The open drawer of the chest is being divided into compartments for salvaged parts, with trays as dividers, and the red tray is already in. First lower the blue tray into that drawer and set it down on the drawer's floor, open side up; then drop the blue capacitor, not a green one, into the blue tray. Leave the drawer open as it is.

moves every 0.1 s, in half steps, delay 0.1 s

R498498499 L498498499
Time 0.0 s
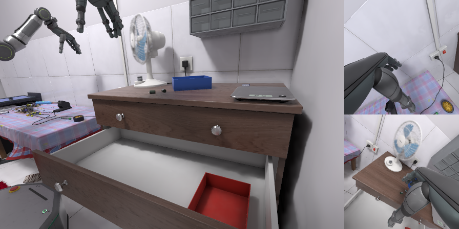C517 R433468410500600500548500588114t518487647i525624648m505625649r485625645l467623622e445422304 L317468563500600500452500412114t518513647i525376648m505375649r485375645l467377622e256467495

hold
Ri501500500r500488501l500497501
Ri502500500m502500500r500451492l502474508
Ri503500500r502431465l507437495
Rm502500500r503444438l509430461
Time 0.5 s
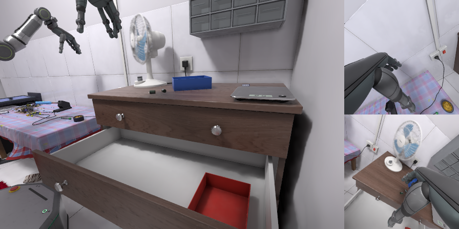C517 R433468410500600500548500588114t518487647i527624649m506625649r485571632l469587630e445422304 L317468563500600500452500412114t518513647i525376648m505375649r485375645l467377622e256467495

Rr503476447l506458446
Rl501490460
Rl500501486
Rl501500497
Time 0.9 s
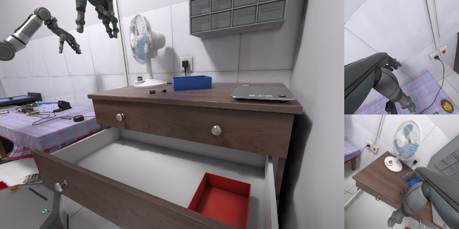C517 R433468410500600500548500588114t518487647i528624648m507625649r488547579l474545575e445422304 L317468563500600500452500412114t518513647i525376648m505375649r485375645l467377622e256467495

R498500499r500501499l501500498 L496502499
R498510499e499520502 L496512499e502512499
R498524499e501532504 L498526499e502526501
R498540499l500501499e501548504 L498540499e502542501
